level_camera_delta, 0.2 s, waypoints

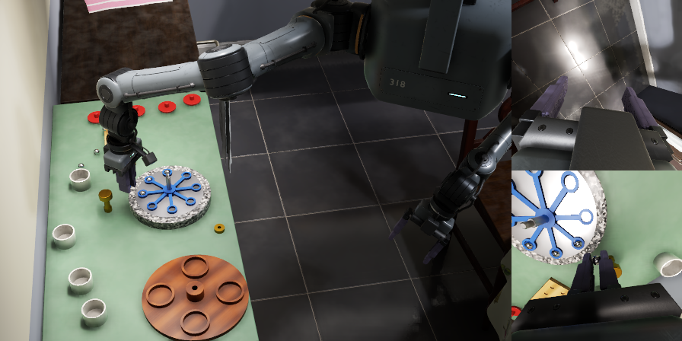R -313 1243 1300, -2 100 1, -43 0 -90, 14. L 396 1404 1242, -45 89 -12, -82 -35 46, 94. Base. Camera 2193, 0 68 74, 100 0 0

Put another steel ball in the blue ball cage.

R556530481499500498495 L500500500500500500500 B500500500
